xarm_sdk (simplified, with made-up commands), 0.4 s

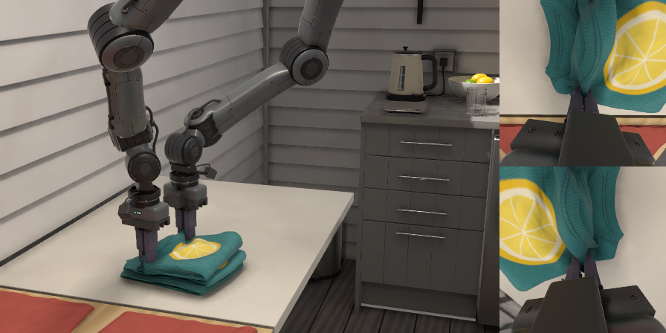R 371 -76 64, 0 0 -100, 100 -8 0, 11. L 382 75 64, 0 -1 -100, -100 7 0, 8. Base. Camera -414 1242 647, 41 -87 -26, -91 -42 -1
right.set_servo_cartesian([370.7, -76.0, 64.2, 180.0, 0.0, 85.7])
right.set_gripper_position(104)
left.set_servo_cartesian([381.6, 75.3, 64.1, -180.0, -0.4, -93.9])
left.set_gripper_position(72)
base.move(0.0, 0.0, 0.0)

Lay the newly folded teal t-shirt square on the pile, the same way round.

right.set_servo_cartesian([370.8, -75.8, 55.9, 180.0, 0.0, 85.7])
right.set_gripper_position(58)
left.set_servo_cartesian([382.1, 75.6, 55.6, -179.7, -0.2, -93.9])
left.set_gripper_position(40)
base.move(0.0, -0.1, 0.0)
